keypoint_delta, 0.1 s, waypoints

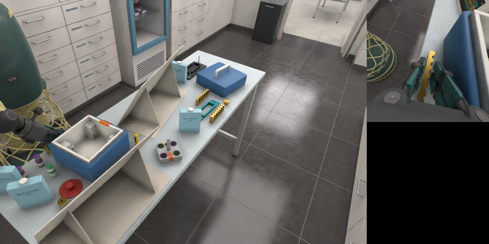R -487 721 690, 35 81 48, 81 -1 -58, 22. Base. Camera 1589, 3 67 75, 100 -4 0

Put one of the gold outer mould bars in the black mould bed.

R500501500
